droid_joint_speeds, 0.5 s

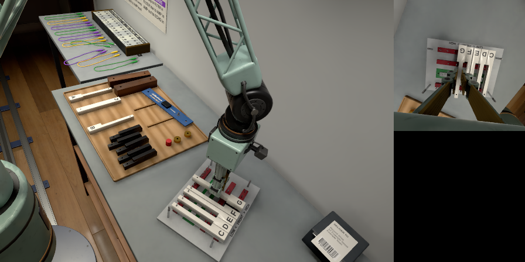R joints 35 29 119 0 31 -140, 557 -368 80, 0 0 -100, -97 -26 0, 11. Torso joints 25. Base. Camera 142 -604 732, 55 48 -69, 74 -66 13

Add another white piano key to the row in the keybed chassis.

[0.00, 0.03, 0.01, 0.00, -0.04, 0.00, 0.96, 0.000, 0.000, 0.000, 0.000]
